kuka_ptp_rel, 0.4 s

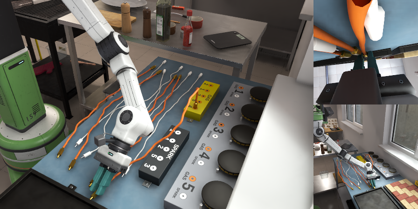R joints -18 37 80 57 -96 -47 -97, 767 -367 22, -7 -79 -61, 100 -8 0, 13. Torso joints 591. Base. Camera 1152 -726 721, -37 70 -61, 88 48 1

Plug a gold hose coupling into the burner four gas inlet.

PTP_REL {A1 -2.20, A2 10.23, A3 5.40, A4 12.02, A5 10.38, A6 -4.33, A7 -17.71}
GRIP(0.4)
